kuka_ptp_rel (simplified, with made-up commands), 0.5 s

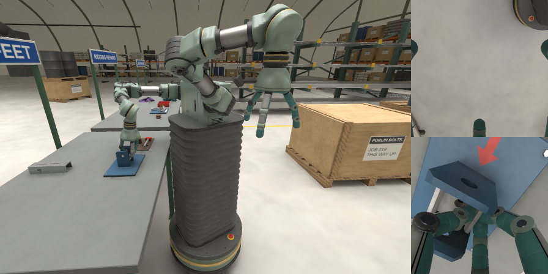R joints 95 16 -103 109 -125 97 92, 449 -32 65, 10 -6 -99, -87 47 -12, 2, tips 0 -14 146, 6 4 146, -5 4 146. L joints 123 19 61 99 13 124 97, 165 588 358, 0 0 -100, 0 -100 0, 142, tips 0 82 147, 71 -41 147, -71 -41 147. Torso joints 375. Base. Camera 577 931 516, -49 -79 -37, -85 52 1

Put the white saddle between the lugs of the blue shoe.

R: PTP_REL {A1 -1.99, A2 -0.23, A3 -1.03, A4 -0.80, A5 -1.67, A6 -1.25, A7 0.56}
R: GRIP(12.8)
